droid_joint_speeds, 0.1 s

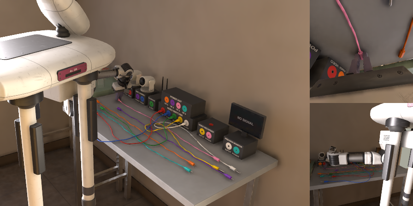R joints -54 84 88 79 -62 -91 -90, 854 227 869, 15 35 -93, -91 42 1, 12. Torso joints 627. Base. Camera -817 -965 1729, 80 45 -40, 51 -86 6

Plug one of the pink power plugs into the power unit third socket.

[-0.12, 0.18, -0.06, 0.31, -0.18, -0.02, 0.28, 1.00, 0.024, 0.000, 0.000, 0.00]
